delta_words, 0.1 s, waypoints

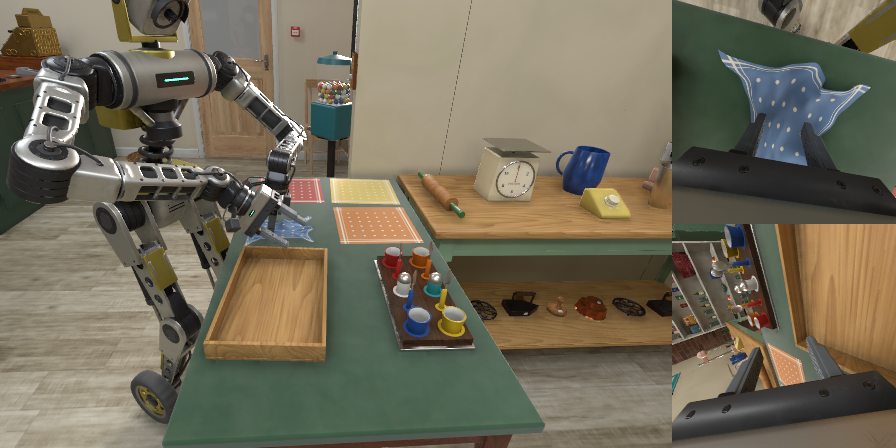R -84 421 756, 82 58 7, -57 82 -4, 61. L -171 528 971, -14 99 -1, -8 0 100, 50. Base. Camera 543, 2 46 89, 100 -4 0

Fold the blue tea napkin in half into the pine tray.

R left 1 cw 1 L left 2 down 2 tipaway 0 close 12 B500500500
